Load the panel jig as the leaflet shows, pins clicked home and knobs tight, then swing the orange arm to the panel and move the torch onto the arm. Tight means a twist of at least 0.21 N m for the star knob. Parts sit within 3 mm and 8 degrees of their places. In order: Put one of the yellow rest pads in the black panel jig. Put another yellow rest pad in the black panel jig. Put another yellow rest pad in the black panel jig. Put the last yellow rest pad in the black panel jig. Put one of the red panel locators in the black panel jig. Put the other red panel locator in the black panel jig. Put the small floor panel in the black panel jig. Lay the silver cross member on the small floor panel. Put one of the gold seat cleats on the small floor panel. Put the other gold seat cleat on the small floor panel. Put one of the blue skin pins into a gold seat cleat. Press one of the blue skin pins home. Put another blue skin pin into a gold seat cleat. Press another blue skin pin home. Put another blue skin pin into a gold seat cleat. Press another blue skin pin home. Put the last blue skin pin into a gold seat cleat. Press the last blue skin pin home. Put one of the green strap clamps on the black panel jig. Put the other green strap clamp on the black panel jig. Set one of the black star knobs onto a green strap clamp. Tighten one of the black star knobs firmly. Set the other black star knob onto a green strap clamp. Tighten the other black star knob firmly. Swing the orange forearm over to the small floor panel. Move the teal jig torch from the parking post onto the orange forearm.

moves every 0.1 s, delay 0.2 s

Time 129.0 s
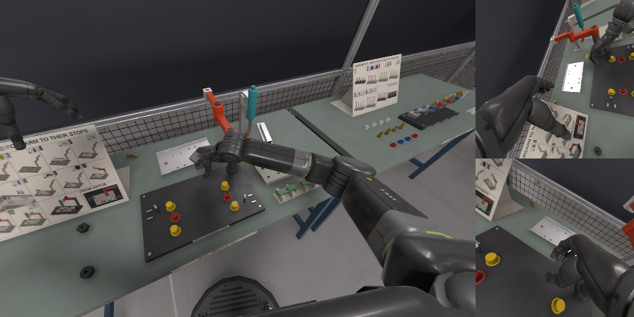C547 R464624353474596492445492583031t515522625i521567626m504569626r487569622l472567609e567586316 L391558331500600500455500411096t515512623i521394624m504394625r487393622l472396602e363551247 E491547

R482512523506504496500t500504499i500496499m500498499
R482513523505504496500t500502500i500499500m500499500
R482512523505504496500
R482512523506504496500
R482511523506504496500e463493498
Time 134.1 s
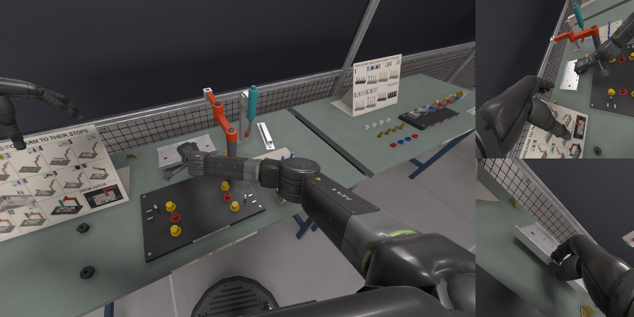C547 R444636378486591539446460574000t517543622i522555626m505553625r488552622l473551609e538587315 L392558331500600500455500411096t515512623i521394624m504394625r487393622l472396602e363551247 E491547

R508484482
R511492469
R515495460e520509497
R517495452t503534480i498471484e520510496
R518495450501501500500e518510495
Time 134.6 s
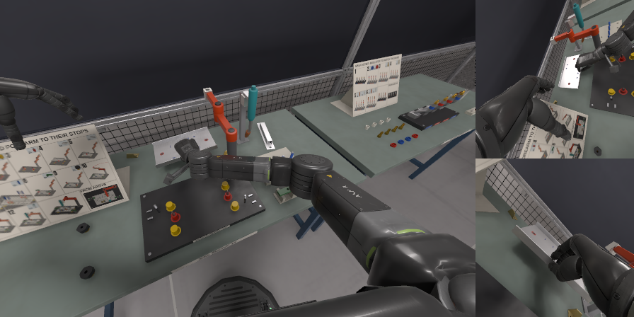C547 R446626371483587546444453569000t517543622i521555626m502552625r488551622l473551609e546586317 L392558331500600500455500411096t515512623i521394624m504394625r487393622l472396602e363551247 E491547

R518494447e515511494
R517493448501501500500e511511494
R517492448501501500500t501533480i498470483m503490494r500495497e508511494
R517492448e505511493
R519491449500501500500t500533481e504511492
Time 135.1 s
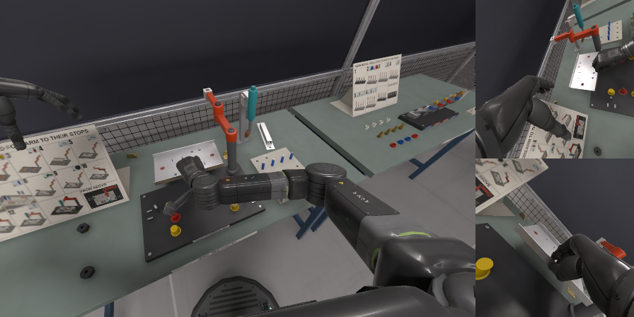C547 R454624346483587546445453569000t518544622i520556626m502552624r488550621l473551609e555591314 L392558331500600500455500411096t515512623i521394624m504394625r487393622l472396602e363551247 E491547

R522493450e504511492
R525493453501502500500e504512491
R526495457e504512491
R523500463e504512491
R519506471500501499500t498533481
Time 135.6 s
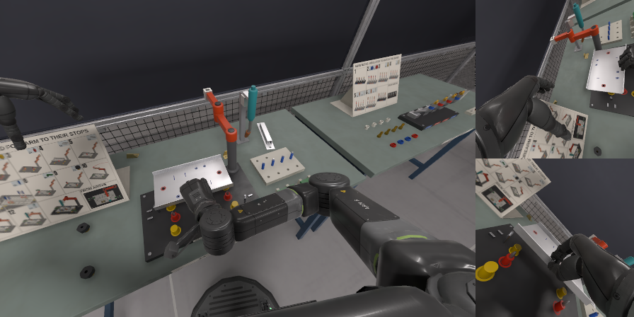C547 R464621321484587546447453570000t519543622i521555626m505552625r487550621l473551609e559597310 L392558331500600500455500411096t515512623i521394624m504394625r487393622l472396602e363551247 E491547

R512512482
R506514492
R502510498
R501503499
hold
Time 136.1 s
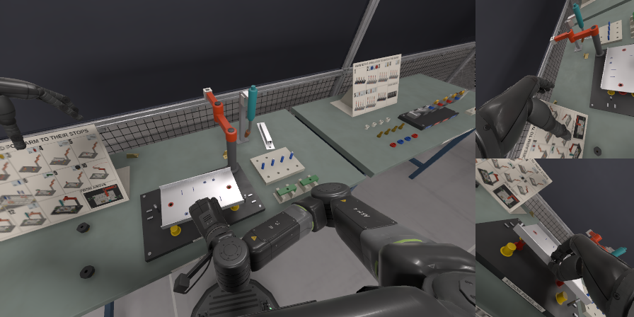C547 R471624309485588546447454571000t518543622i521555626m505552625r487550621l473551609e562602306 L391558331500600500455500411096t515512623i521394624m504394625r487393622l472396602e363551247 E491547

Rt497532482i497470483
R501498499502500500500
hold
hold
R501498499501500501500
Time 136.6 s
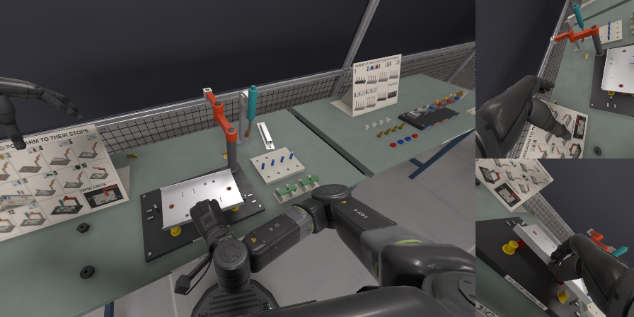C547 R471626309485588546447454571000t518543622i521555626m505552625r487550621l473551609e562603306 L391558331500600500455500411096t515512623i521394624m504394625r487393622l472396602e363551247 E491547

hold
R503500499501498501500t496532482
R504504499501493503500
R505504499501492503500
hold
hold
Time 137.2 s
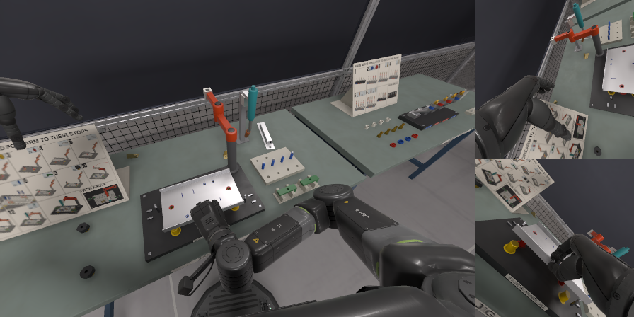C547 R472627309482587546445453569000t518543622i521555626m505552625r487550621l473551609e565602306 L392558331500600500455500411096t515512623i521394624m504394625r487393622l472396602e363551247 E491547

hold
Rt495532482
hold
hold
R501499500
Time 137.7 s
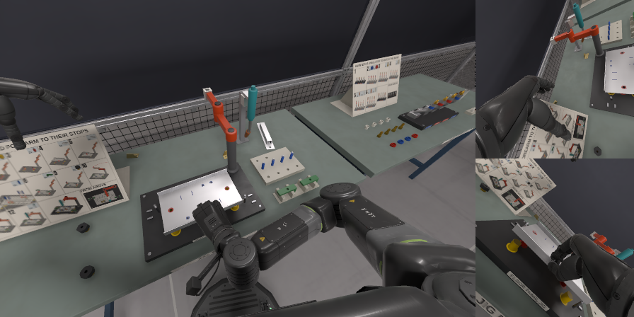C547 R472627309479587545443452567000t518543622i521555626m505552625r487550621l473551609e568601306 L391558331500600500455500411096t515512623i521394624m504394625r487393622l472396602e363551247 E491547

R501500500501501501500
R500501500
R501503500e499499500
R501504499
R501504499i497469482
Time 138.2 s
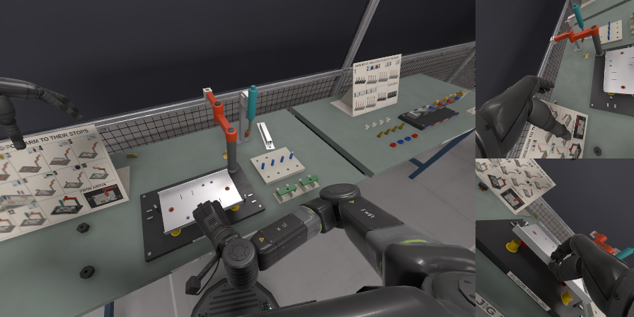C547 R472628309479587545444452567000t518543622i521555626m505552625r487550621l473551609e568602305 L391558331500600500455500411096t515512623i521394624m504394625r487393622l472396602e363551247 E491547

R501504499
R501503499
R502503499
R502504499
R501504500
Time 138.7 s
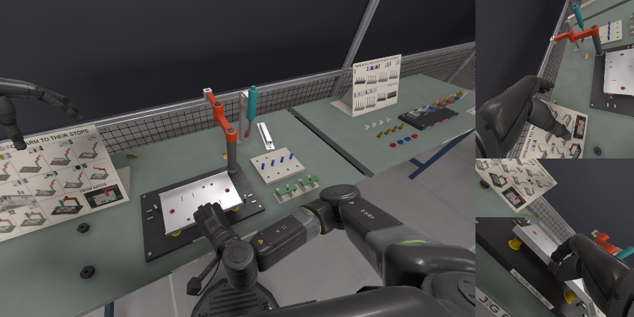C547 R472631309479587545444452567000t517543622i521555626m505552625r487550621l473551609e568602305 L391558331500600500455500411096t515512623i521394624m504394625r487393622l472396602e363551247 E491547

R501504500
R501504499
R501504499
R501503500
R501503500
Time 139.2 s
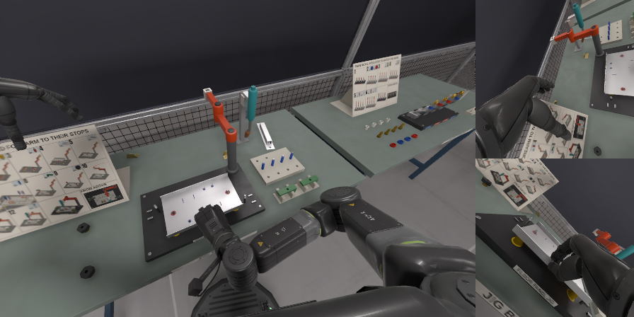C547 R472635309479587545444452567000t517543622i521555626m505552625r487550621l473551609e568603304 L391558331500600500455500411096t515512623i521394624m504394625r487393622l472396602e363551247 E491547

R502503500
R501501499
hold
Ri497468481m499488493r502494497
hold
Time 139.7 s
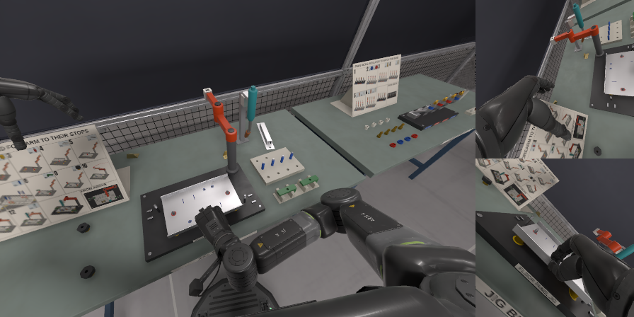C547 R472636309479587546444451567000t517543622i521555626m505553625r487550621l473551609e569604303 L391558331500600500455500411096t515512623i521394624m504394625r487393622l472396602e363551247 E491547

R501498500
hold
Rr500495498
hold
R501498499
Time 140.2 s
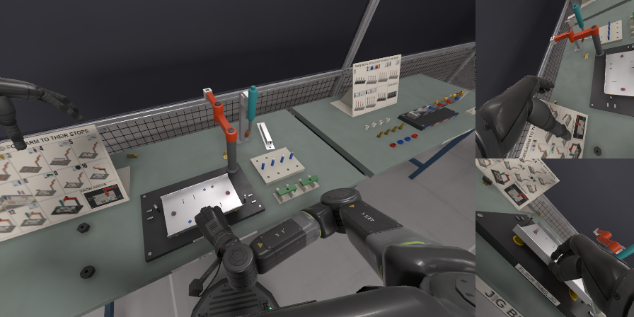C547 R472636309479587545444452567000t517543622i521555626m501552624r488550621l473551609e569604303 L391558331500600500455500411096t515512623i521394624m504394625r487393622l472396602e363551247 E491547

hold
Rm504488493r502494497
hold
Rt498531483i498472484r501494497
R501499500500500500500t497516493i499484493m499494496r500497499
